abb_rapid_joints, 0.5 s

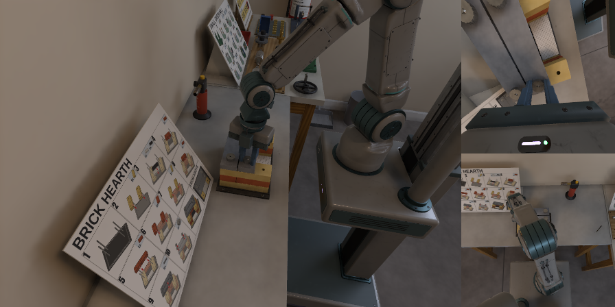R joints -27 14 -4 125 1 42 129, 415 154 115, 0 0 -100, -96 29 0, 23. Torso joints 514. Base. Camera 397 753 683, 8 -73 -68, -98 -17 6
MoveAbsJ [-27.0,13.6,-3.9,124.6,1.3,42.0,129.2], vmax, fine, tool0;
g_MoveTo 23.2;
Set_torso [513.6];
Set_base [0.0,0.0,0.0];

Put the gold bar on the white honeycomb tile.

MoveAbsJ [-27.0,11.1,-4.3,123.8,1.1,45.3,129.9], vmax, fine, tool0;
g_MoveTo 36.2;
Set_base [0.0,0.1,0.0];
